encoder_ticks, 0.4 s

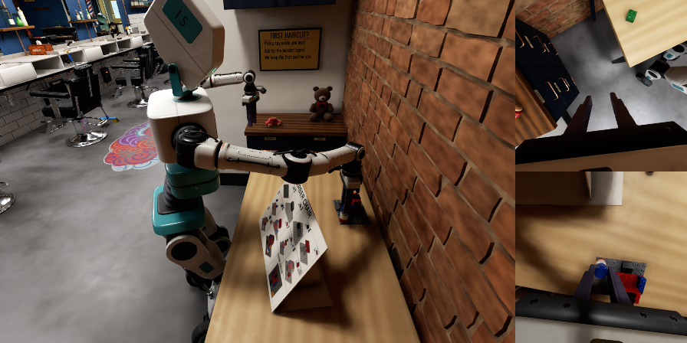R joints 78 25 -90 50 -95 80 45, 609 -247 81, 0 0 -100, 34 94 0, 30. L joints 88 78 -84 98 90 -95 -22, 420 460 219, 0 0 -100, -66 -75 0, 44. Torso joints 348. Base. Camera 43 -996 819, 22 82 -53, 96 -29 -5
2941,2333,1028,2614,968,2954,2557,30,3054,2939,1096,3161,3076,969,1798,44,348,0,0,2048

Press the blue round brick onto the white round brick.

2934,2331,1027,2608,966,2947,2554,0,3054,2939,1096,3160,3076,969,1798,44,348,0,0,2048
